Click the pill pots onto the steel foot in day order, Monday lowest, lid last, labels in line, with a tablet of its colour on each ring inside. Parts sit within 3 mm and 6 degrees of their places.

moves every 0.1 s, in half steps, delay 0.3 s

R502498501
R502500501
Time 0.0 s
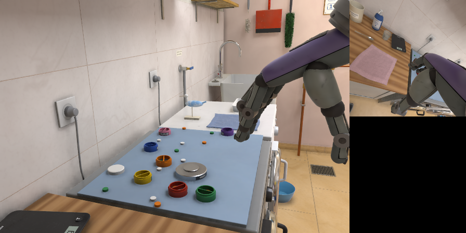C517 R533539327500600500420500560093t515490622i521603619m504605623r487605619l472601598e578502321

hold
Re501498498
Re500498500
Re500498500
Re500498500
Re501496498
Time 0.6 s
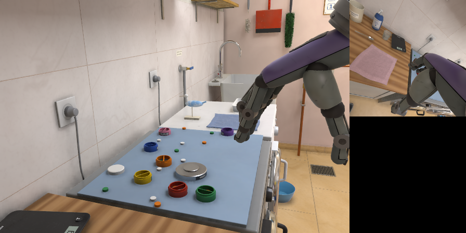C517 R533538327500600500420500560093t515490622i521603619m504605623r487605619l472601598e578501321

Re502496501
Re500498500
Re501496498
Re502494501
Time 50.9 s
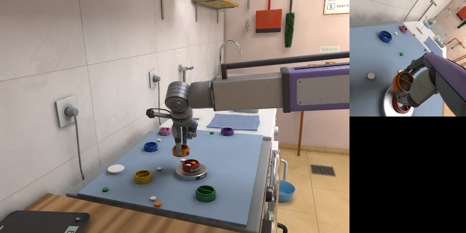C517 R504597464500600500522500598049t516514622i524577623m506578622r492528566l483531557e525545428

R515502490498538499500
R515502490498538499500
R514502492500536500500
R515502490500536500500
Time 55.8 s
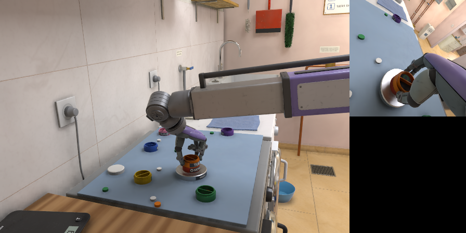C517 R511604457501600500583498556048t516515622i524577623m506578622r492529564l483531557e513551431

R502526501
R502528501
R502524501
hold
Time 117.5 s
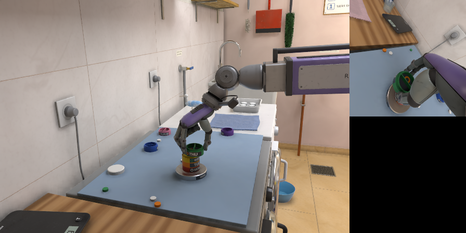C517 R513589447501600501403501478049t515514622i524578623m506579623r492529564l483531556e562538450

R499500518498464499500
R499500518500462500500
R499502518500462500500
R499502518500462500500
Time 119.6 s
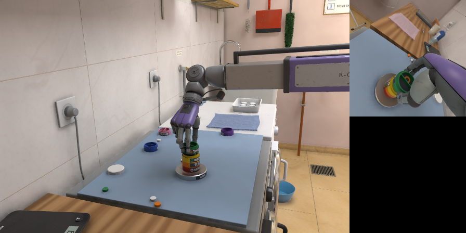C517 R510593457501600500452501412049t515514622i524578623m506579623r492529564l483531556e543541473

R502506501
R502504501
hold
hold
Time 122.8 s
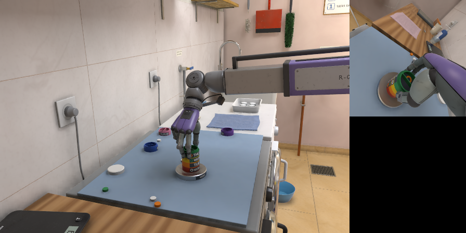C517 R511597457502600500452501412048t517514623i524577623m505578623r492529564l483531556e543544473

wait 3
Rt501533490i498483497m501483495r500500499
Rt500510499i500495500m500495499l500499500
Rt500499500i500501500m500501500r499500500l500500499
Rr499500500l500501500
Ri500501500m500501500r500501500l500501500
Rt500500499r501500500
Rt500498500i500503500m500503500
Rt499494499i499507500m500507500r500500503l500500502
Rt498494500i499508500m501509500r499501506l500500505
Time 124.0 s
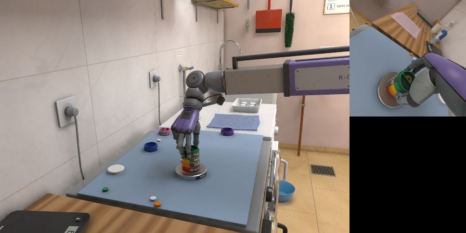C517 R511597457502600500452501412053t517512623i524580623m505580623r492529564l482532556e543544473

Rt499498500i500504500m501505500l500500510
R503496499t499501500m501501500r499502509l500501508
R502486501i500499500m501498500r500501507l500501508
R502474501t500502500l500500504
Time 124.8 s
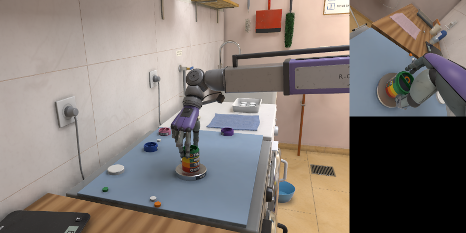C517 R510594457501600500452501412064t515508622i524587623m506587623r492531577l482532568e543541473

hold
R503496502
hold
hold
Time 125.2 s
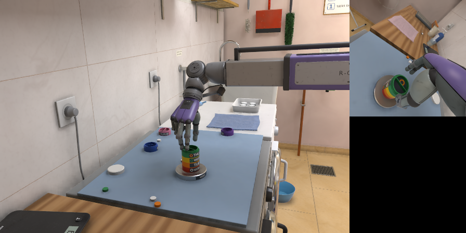C517 R510588457500600500452500412063t515509622i524587623m507587623r492531578l482532570e543537473

hold
Rt500498500i499503499m499494499
Rt500492501i497509499m498480495
Rt500486501i494514497m499463482
Rt500484499i494513496m500460470
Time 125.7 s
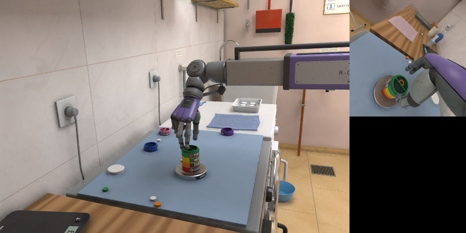C517 R510588457500600500452500412063t515508622i523587623m506585623r492531578l482532570e543537473

Rt500489499i495508497m500472472
Ri498504498m500487483
Ri499501500m501495492
hold
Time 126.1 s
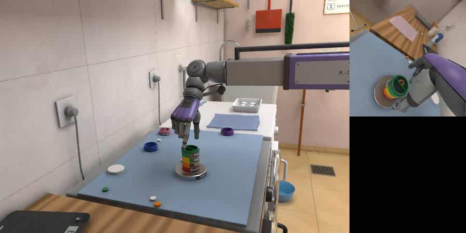C517 R510588457500600500452500412065t515492622i517602619m505541595r492531578l482532570e543537473

R502498504t500502500i499498501
R502496513500504500500t500506500i499495501
R502496524500510500500t500509500i499493502
R502498546500518500500t500510500i500491502
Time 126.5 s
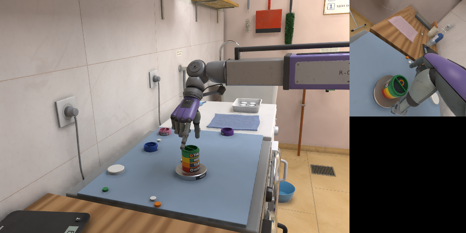C517 R510588457500600500452500412064t515491622i516603619m506536587r492531578l482532570e543537473

R503500565500524500500t500509499i500492502
R502502581500530500500t500510492i500492497
R501508592502534501500t500511487i500491491
R500514596502536501500t500509487i500490486
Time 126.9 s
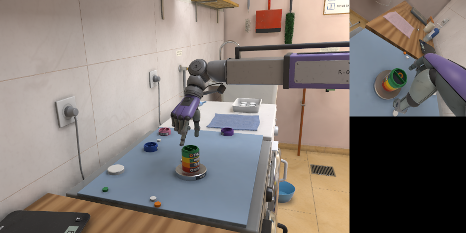C517 R510588466500600500442500419048t515502622i515593621m506536587r492531578l482532570e546537480

R503518595500536500500t501509491i501490487
R503522595500536500500t501509494i502490492
R501522594502536501500t502510496i502490496
R501522594502536501500t501510498i501491499
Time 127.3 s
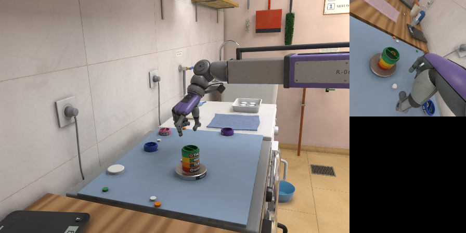C517 R510591486500600499423500436028t516515608i515580609m506536587r492531578l482532570e550540493

R501522594503536499500t500504499
R501522594503536499500t500502500i500496500
R501524594502536501500
R501524594502536501500t500502500
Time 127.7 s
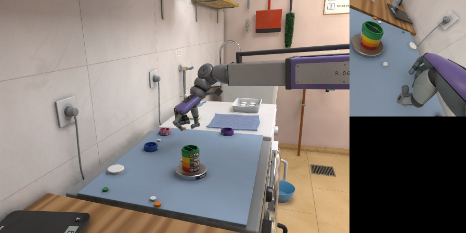C517 R510596507500600499409500459012t517526604i517569605m506536587r492531578l482532570e553544506

R499522593502536501500t500500499i500497499m500500499r500500499
R501522594502536501500t500504498i501493497m500499497r500499497l501500498
R501522594502536501500t500500499i500500499m500501500r500500499l500501501
R499522593503536499500t500501501i499503501m500501501
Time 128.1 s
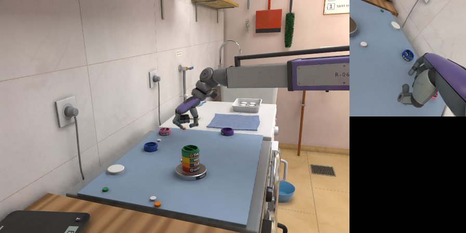C517 R510602527500600499401500485009t517527604i518567605m506536587r492531578l482532570e555549519

R499522593503536499500r500501501
R501522594502536501500
R501522592502536501500
R500520584502532501500
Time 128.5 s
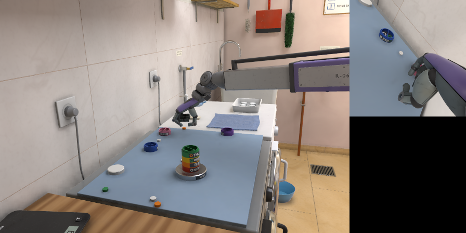C517 R510607548500600499401500512008t517529604i518567605m506537587r492531578l482533570e555553531

R499516567503526499500
R500510547503520499500
R501504529502512501500
R502500513500506500500
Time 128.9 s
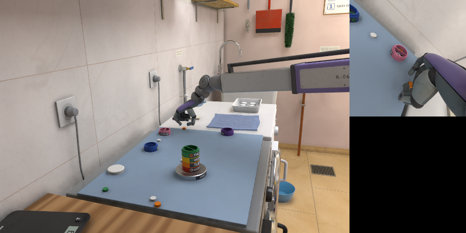C517 R509612566500600499406500534008t517529605i518567605m506537587r492532578l482533571e553558542

hold
R501498498
hold
hold
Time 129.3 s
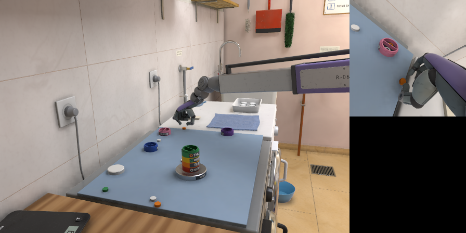C517 R509613570500600499408501540008t517529605i518567605m506537587r492532578l482533571e553559544

hold
R501498498
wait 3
R501504498
R501514498502500501500
R503520499
R503520499
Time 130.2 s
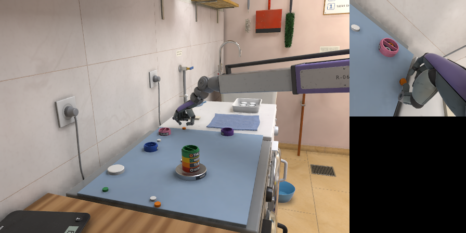C517 R509613570500600500408500540008t517529605i517567605m506537587r492532578l482533571e553559543

R503514499
R502508501
hold
R503504499
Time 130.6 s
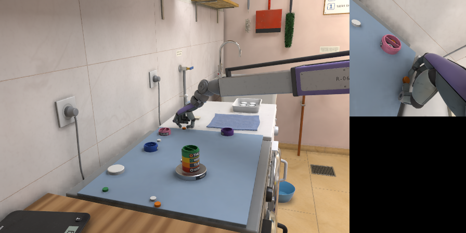C517 R509618570500600500408500540008t517529605i518567605m506537587r492532578l482533571e553563543

hold
R503502499
Rt500502500i500499501
Rt500505499i500496500
hold
Ri500496500
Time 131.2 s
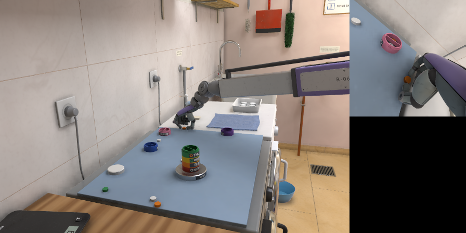C517 R509618570499600500408499540008t517529605i518567605m506537587r492532578l482533571e553563543

Ri500496500
Ri500496500
Ri500500501
Rt500499499i500499499m500499499r500499498l501499499
Rm500498496r500499496l501499497
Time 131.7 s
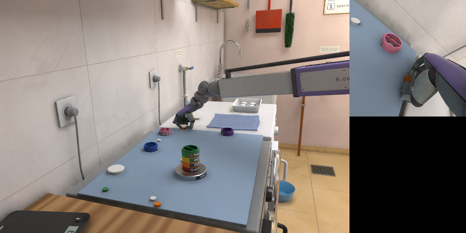C517 R509618570499600500408499540002t517533604i518564605m506537587r492532578l482533571e553563543

R504496498t501501499i501497499l501499496
R503488495m500498496r500499496
R502478485i500498500m500499497r500499496l501500498
R502472471500504500500
R502468447500506500500m500500498l501500499
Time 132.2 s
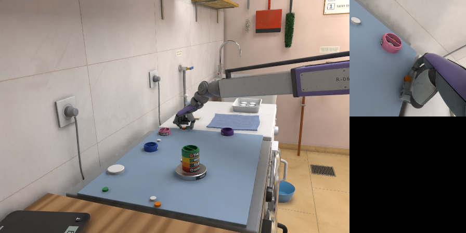C517 R509618570500600500408500540001t517533603i519563604m506535583r492531575l482532567e553563543

R501468426500508500500i500498499
R501470407500510500500t499501500
R503474399500510500500
R502476396500512500500
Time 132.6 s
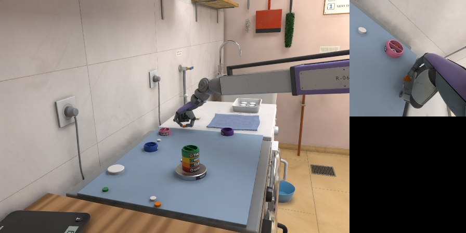C517 R509612561500600500410500543000t518533603i518563604m506534580r492530573l483531565e553557532

R501476395500512500500t500502500
R500474397500510500500
R502474396498510499500t500502499i500498500
R502474396498512499500
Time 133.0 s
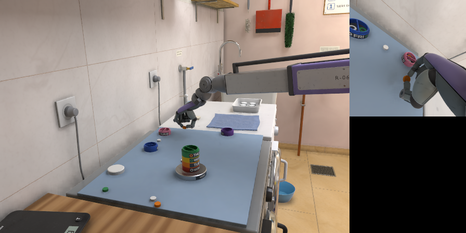C517 R509607540500600501414499550000t517533604i518562604m506534580r492530572l483531565e554553509

R502476396500512500500
R502476396500510500500t500502499
R502476396497510501500
R501474395497512501500
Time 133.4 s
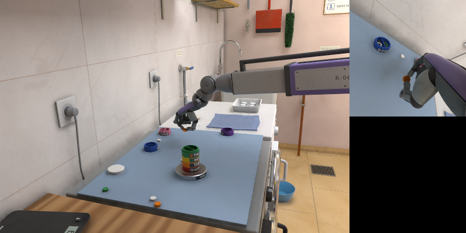C517 R509602517500600501418500558000t517534604i518562604m506534580r492530572l483531565e555548487

R500474397500512500500
R501476398500510500500
R502478396498510499500
R502482396498510499500
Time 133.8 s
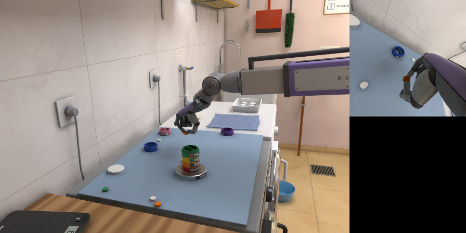C517 R509597495500600501424499565000t517534604i518562604m506534580r492530572l483531565e556544466

R501486398498512499500
R502492408498510499500
R503498422500508500500
R501500444499506502500
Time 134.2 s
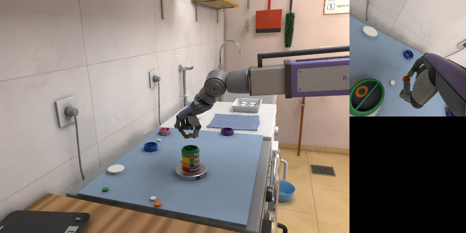C517 R509593472500600501429499571000t517534604i518562604m506534580r492530572l483531565e556541446

R502500466
R502498485498502499500
R503498495
hold
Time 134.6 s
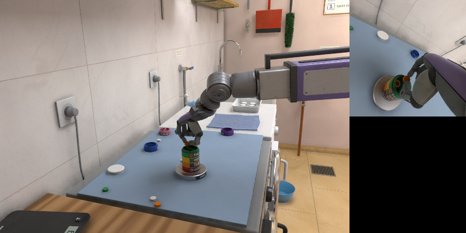C517 R509592457500600501434499575000t517534604i518562604m506534580r492530572l483531565e556541434

hold
hold
hold
R501498503
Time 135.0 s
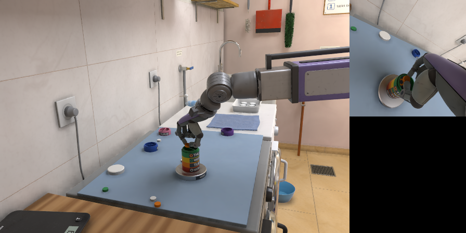C517 R509592456500600500434500575000t517534604i518562604m506534580r492530572l483531565e555540434

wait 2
R503500502
hold
R502498501
R502500501
R502504501
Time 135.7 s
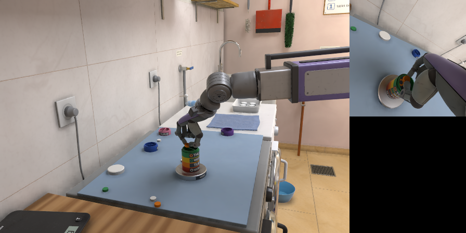C517 R509593456500600500434500575000t517534604i518562604m506534580r492530572l483531565e555541434

R503506502499500502500
R503508502
R502508501
R502506501
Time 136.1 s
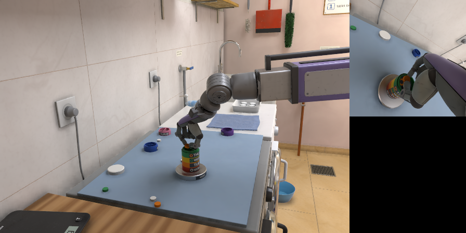C517 R509594456500600500434500575000t517534604i518562604m506534580r492530572l483531565e555541434

hold
hold
hold
Rt500501499i500499500
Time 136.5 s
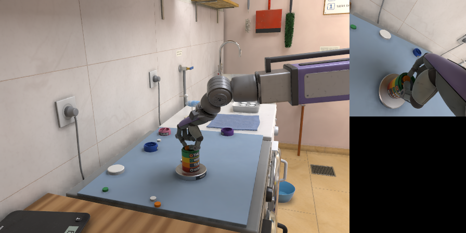C517 R509595456500600500434500575000t517534604i518562604m506534580r492530572l483531565e556543434

Rt500499500i500499500r500499500
Ri500501500r500499500
R502500501t500499500r500501500
Rt500499500i500502500r500501500
Rt500498500l500500501
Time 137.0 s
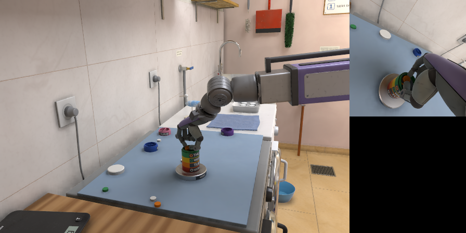C517 R509595456500600500434500575000t517533604i518562605m506534580r492529573l483531565e556543434

R503494499m500501503r500500502l500500502
R503486499r499501503l500500504
R502478501m500501503r499501503
R502470501m500501503r499501503
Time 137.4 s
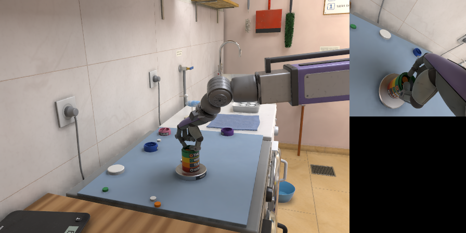C517 R509595456500600500434500575003t517531604i518564605m506534581r492530574l482531565e556543434

R502468501m500501503l500501502
R502474501m500501503r500500501
R502484501l500501502
R502492501
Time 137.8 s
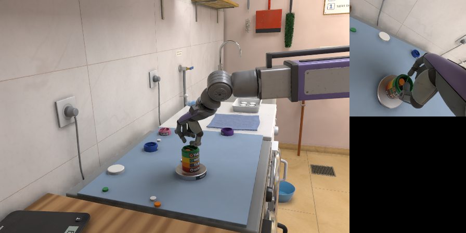C517 R509590456500600500434500575004t517531604i518564605m506535584r491531578l482531569e556538434

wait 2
Rt500499501i499502502m500501501
Rt501494507i499510510m499505508
Rt502482514i499523515m498525529
Rt500469516i502532511m498547535
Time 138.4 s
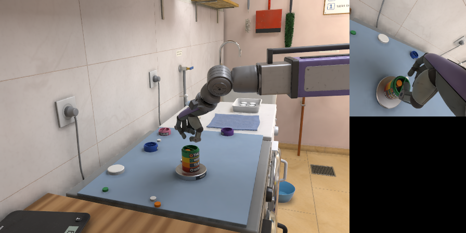C517 R509588456500600500434500575005t517531604i518564605m506536586r491532579l482532570e556537434

Rt499469510i505525505m499555525
Rt497477503i505516499m501543509
Rt498488500i504507498m502526500
hold
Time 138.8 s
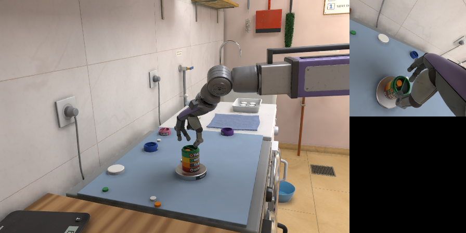C517 R509588456500600500434500575072t518502622i519596620m504580623r491532579l482532570e556537434

Rt499498500
R499496506500498500500t499505500i501497501m500495500
R492496516500496500500t499509500i501494502m500490500
R482494534500492500500t500511500i500491503m500488500
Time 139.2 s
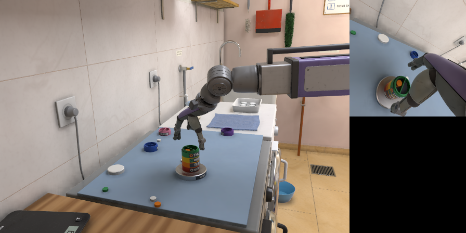C517 R509588456500600500434500575093t516490622i523603619m506605623r491532579l482532570e556537434

R469492551500486500500t500511500i500490502m500489500
R460494567500482500500t500505500i500490502m500495500
R451500580500478500500t500504500i500497501m500495500
R447510587500476500500t500503500i500497501
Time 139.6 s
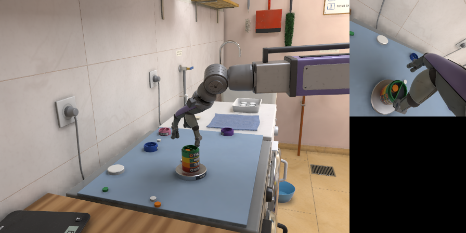C517 R505587463500600500429500571077t515502622i524594622m506592623r491532579l482532570e552536441

R444520588501476503500
R446530584501478503500t500501500i500497500
R449538584501478503500t500510500i500493501m500494500r500499497l501500498
R450540582500478500500t500501500i500500499m501500500r500500499l500500501
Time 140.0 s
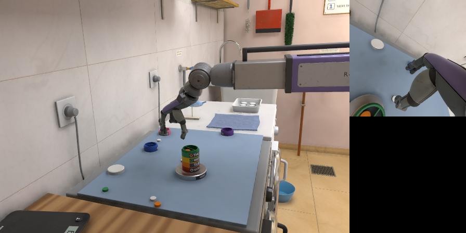C517 R493589480501600500418501558067t515506622i524589623m506588623r491532579l482532570e542538459

R450542582500478500500
R452538579501478503500m500503500
R458534568501480503500
R468528553502486501500
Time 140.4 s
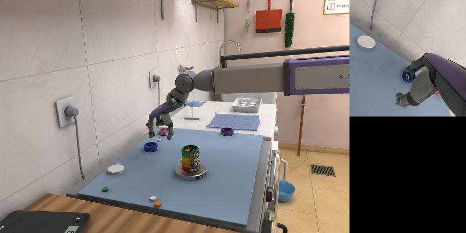C517 R482598498501600500410501543062t515510622i524587623m507586623r491531578l482532570e531545479

R480516537502492501500
R490506520499494502500
hold
R502498501500500500500
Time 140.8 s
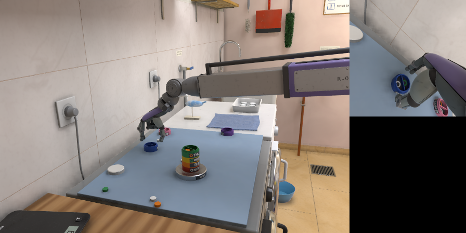C517 R474605510501600500406500533065t515508622i524588623m506588623r491532578l481532571e524551493

R503498499
hold
R503502499
R503508499
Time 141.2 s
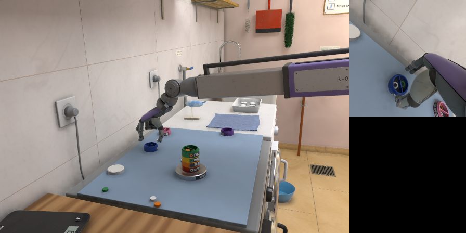C517 R474605511500600500405500532065t515508622i524588623m506588623r491532578l481532571e523552494

R503514499502500501500
R503520499
R503522499
R503520499
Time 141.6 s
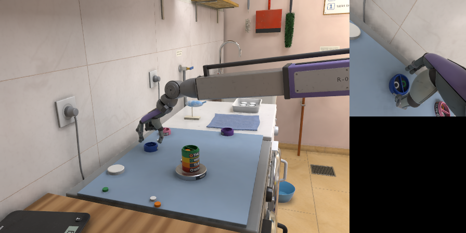C517 R474607511500600500405500532065t515508622i524588623m506588623r491532578l481532571e523554494

R503514499
R503508499
R503504499
hold
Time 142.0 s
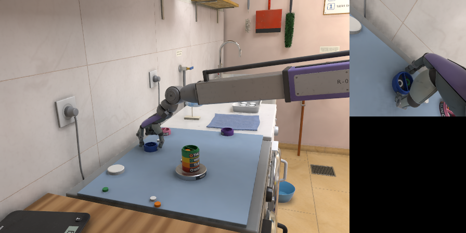C517 R474612511500600501405500532065t515508622i524588623m506588623r491532578l481532571e523558493

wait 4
R504496500
hold
R503496499
hold
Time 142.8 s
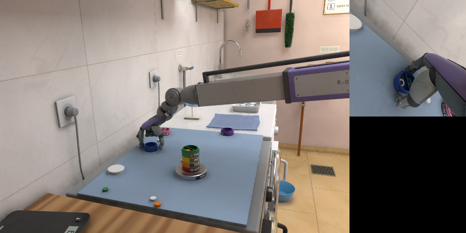C517 R474613511500600501405500532065t515508622i524588623m506588623r491532578l481532571e523558493

hold
Rt500502500i500501500m500498500
Rt500505500i500498500m500495500
hold
Ri500497500m500495500
Ri500496500m500495500
Rt499501500m500495500
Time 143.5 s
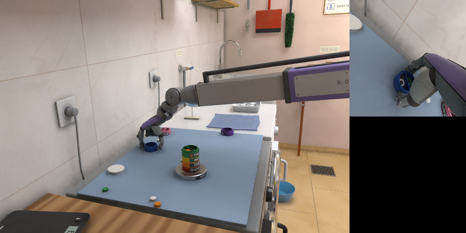C517 R474613511500600501405500532059t515511622i524586623m506584623r491532578l481532571e523558493

Rt499502500i500497500m500499500
Rt500498500i500497500m500501500
Ri500497500
Ri500497500
